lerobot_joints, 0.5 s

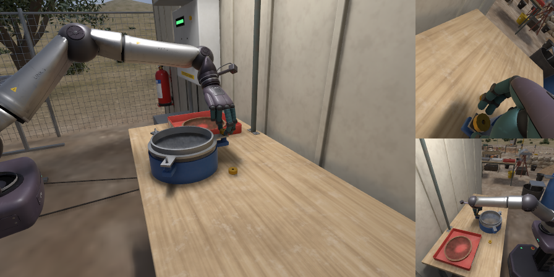R joints -17 55 -41 55 -4 77 90, 668 -122 903, 0 0 -100, -15 -99 0, 34, tips 14 22 124, 23 71 125, 6 71 125, -10 41 58, -22 41 52. Torso joints 556. Base. Camera 243 -674 1162, 50 77 -39, 83 -56 -4
{"j1.pos": -17.3, "j2.pos": 54.9, "j3.pos": -41.1, "j4.pos": 54.7, "j5.pos": -4.5, "j6.pos": 77.4, "j7.pos": 90.4, "grip.pos": 35, "thumb_x.pos": 14.0, "thumb_y.pos": 22.1, "thumb_z.pos": 123.9, "index_x.pos": 23.0, "index_y.pos": 70.6, "index_z.pos": 125.0, "middle_x.pos": 5.8, "middle_y.pos": 70.8, "middle_z.pos": 124.8, "ring_x.pos": -9.8, "ring_y.pos": 40.8, "ring_z.pos": 58.1, "little_x.pos": -21.9, "little_y.pos": 41.0, "little_z.pos": 52.5, "t1.pos": 555.6, "forward.pos": 0.0, "left.pos": 0.0, "turn_left.pos": 0.0}

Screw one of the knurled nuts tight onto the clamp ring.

{"j1.pos": -2.4, "j2.pos": 33.8, "j3.pos": -16.1, "j4.pos": 82.5, "j5.pos": -8.6, "j6.pos": 31.0, "j7.pos": 29.1, "grip.pos": 36, "thumb_x.pos": 14.6, "thumb_y.pos": 22.5, "thumb_z.pos": 124.8, "index_x.pos": 23.2, "index_y.pos": 72.4, "index_z.pos": 124.8, "middle_x.pos": 6.8, "middle_y.pos": 71.8, "middle_z.pos": 124.8, "ring_x.pos": -9.7, "ring_y.pos": 40.4, "ring_z.pos": 63.6, "little_x.pos": -21.6, "little_y.pos": 39.4, "little_z.pos": 58.5, "t1.pos": 555.4, "forward.pos": -0.2, "left.pos": 0.1, "turn_left.pos": 0.0}
